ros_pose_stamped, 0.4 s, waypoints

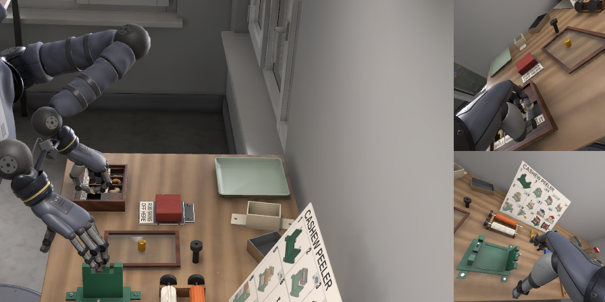R 503 -404 215, 0 0 -100, 100 0 0, 96, tips 15 -12 123, 21 106 124, 4 106 125, -13 107 122, -28 104 102. L 356 41 38, 0 0 -100, -95 -30 0, 1, tips 18 -34 106, 19 -57 108, 6 -44 69, -10 -41 61, -21 -40 55. Base. Camera 988 -1451 1121, -17 85 -51, 97 23 6
right_pose: {position: {x: 0.5030, y: -0.4036, z: 0.2147}, orientation: {x: 0.707, y: 0.707, z: -0.002, w: 0.000}}
right_gripper: {position: 0.0960}
right_thumb: {thumb_x: 0.0150, thumb_y: -0.0120, thumb_z: 0.1231}
right_index: {index_x: 0.0211, index_y: 0.1056, index_z: 0.1242}
right_middle: {middle_x: 0.0040, middle_y: 0.1063, middle_z: 0.1253}
right_ring: {ring_x: -0.0125, ring_y: 0.1067, ring_z: 0.1216}
right_little: {little_x: -0.0281, little_y: 0.1044, little_z: 0.1022}
left_pose: {position: {x: 0.3565, y: 0.0409, z: 0.0377}, orientation: {x: -0.806, y: 0.592, z: -0.001, w: 0.001}}
left_gripper: {position: 0.0012}
left_thumb: {thumb_x: 0.0176, thumb_y: -0.0341, thumb_z: 0.1062}
left_index: {index_x: 0.0189, index_y: -0.0565, index_z: 0.1079}
left_middle: {middle_x: 0.0063, middle_y: -0.0441, middle_z: 0.0685}
left_ring: {ring_x: -0.0098, ring_y: -0.0412, ring_z: 0.0606}
left_little: {little_x: -0.0214, little_y: -0.0403, little_z: 0.0547}
base: {forward: 0.0000, left: 0.0000, turn_left: 0.000}

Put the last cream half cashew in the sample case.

right_pose: {position: {x: 0.5031, y: -0.4035, z: 0.2147}, orientation: {x: 0.707, y: 0.707, z: -0.001, w: 0.001}}
left_pose: {position: {x: 0.3569, y: 0.0411, z: 0.0279}, orientation: {x: -0.806, y: 0.592, z: -0.001, w: 0.001}}
left_gripper: {position: 0.0004}
left_thumb: {thumb_x: 0.0177, thumb_y: -0.0352, thumb_z: 0.1060}
left_index: {index_x: 0.0194, index_y: -0.0546, index_z: 0.1061}
left_middle: {middle_x: 0.0063, middle_y: -0.0437, middle_z: 0.0689}
left_ring: {ring_x: -0.0099, ring_y: -0.0414, ring_z: 0.0604}
left_little: {little_x: -0.0210, little_y: -0.0401, little_z: 0.0552}
